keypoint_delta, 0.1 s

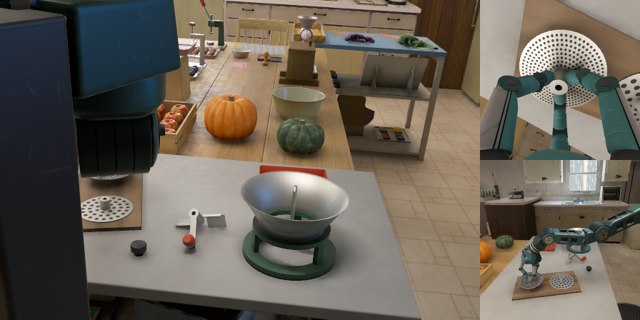R -322 565 1254, -3 99 13, 2 13 -99, 18, tips 0 -18 152, 15 8 152, -15 8 153. Base. Camera 1430, 2 40 92, 100 -5 0

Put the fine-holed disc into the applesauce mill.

R499472499501502486501498515t500516492i481489488m521487487 B500500500
